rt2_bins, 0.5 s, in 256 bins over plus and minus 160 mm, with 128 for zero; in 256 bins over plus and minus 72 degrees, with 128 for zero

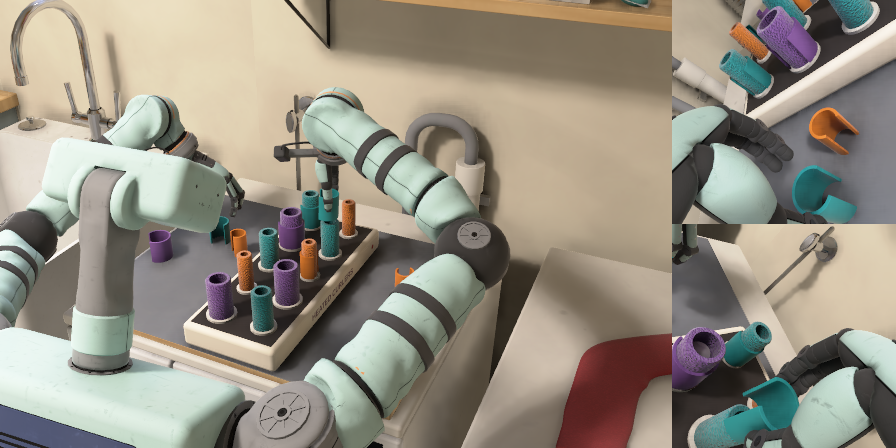R 632 -75 1012, 0 -1 -100, 94 34 0, 33, tips 13 15 104, 18 62 105, 4 59 106. L 663 159 928, 0 0 -100, -35 94 0, 48, tips 13 -9 105, 17 -69 106, 3 -69 106. Base. Camera -369 -474 1591, 81 31 -50, 36 -93 -1

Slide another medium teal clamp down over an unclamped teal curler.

0 128 127 128 128 128 128 202 128 131 128 128 126 128 128 126 127 128 127 128 128 128 128 102 128 128 128 128 128 128 128 128 128 128 128 128
